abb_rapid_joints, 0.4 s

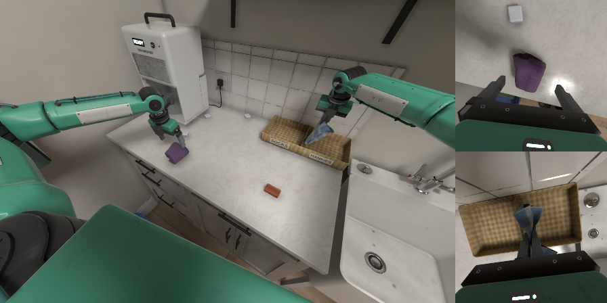R joints 98 17 -104 55 -87 75 49, 820 -151 167, 24 -4 -97, -18 -98 -1, 4. L joints 102 79 -107 112 87 -78 30, 514 454 108, 11 -2 -99, -6 -100 1, 108. Torso joints 699. Base. Head 22 46. Camera 131 32 576, 64 26 -72, 37 -93 0
T_ROB_R: MoveAbsJ [98.4,16.9,-103.7,54.8,-87.4,75.3,48.6], vmax, fine, tool0;
T_ROB_R: g_MoveTo 4.1;
T_ROB_L: MoveAbsJ [101.7,78.8,-107.3,111.9,87.1,-77.7,29.7], vmax, fine, tool0;
T_ROB_L: g_MoveTo 108.0;
Set_torso [699.0];
Set_base [0.0,0.0,0.0];
Set_head [22.0,46.0];

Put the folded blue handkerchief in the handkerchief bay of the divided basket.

T_ROB_R: MoveAbsJ [93.5,16.5,-104.1,51.5,-88.9,69.9,46.9], vmax, fine, tool0;
T_ROB_R: g_MoveTo 0.0;
T_ROB_L: MoveAbsJ [101.8,78.8,-107.3,112.0,87.1,-77.7,29.8], vmax, fine, tool0;
Set_base [0.0,-0.1,0.0];
Set_head [21.9,46.0];
